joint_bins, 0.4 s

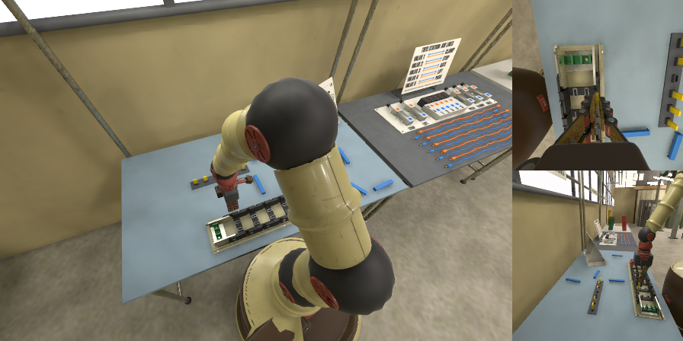R joints 0 -8 42 116 -1 29 -75, 407 1 946, 1 -1 -100, 97 -24 1, 5. Torso joints 249. Base. Camera 34 149 1732, 48 -35 -81, -59 -81 0

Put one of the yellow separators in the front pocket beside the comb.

122 120 143 148 127 101 134 0 128 128 128 128
